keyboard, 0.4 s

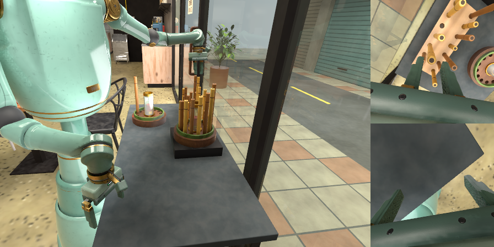R -219 510 444, 0 100 0, -38 0 -93, 110. L 93 274 1313, 8 98 -15, -88 0 -48, 31. Base. Camera 567, 1 44 90, 100 -3 0

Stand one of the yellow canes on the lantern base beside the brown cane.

L> f7
